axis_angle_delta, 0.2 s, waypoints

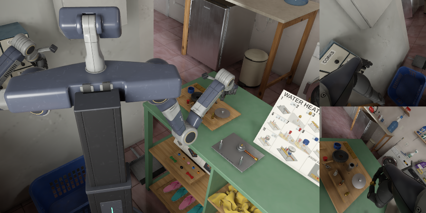R 308 -607 167, 3 -4 -100, 79 -61 5, 3, tips 18 34 106, 18 58 108, 7 45 62, -10 43 55, -22 42 51. L 402 259 339, 0 0 -100, -100 0 0, 96, tips 15 12 123, 21 -106 124, 4 -106 125, -13 -107 122, -28 -102 104. Base. Camera -824 -51 1102, 76 -15 -64, -17 -98 2

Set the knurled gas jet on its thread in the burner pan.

right position: -4.2 -2.1 -1.5; rotation: -0.11 0.05 0.99 4.0; gripper: 0.0; thumb: 0.0 0.4 -0.2; index: 0.1 -0.6 -0.4; middle: 0.0 0.0 0.0; ring: 0.0 0.0 0.0; little: 0.0 0.0 0.0
left position: 0.0 0.0 0.0; thumb: 0.0 0.0 0.0; little: 0.0 -0.3 -0.2
base: 0.0 0.0 0.0
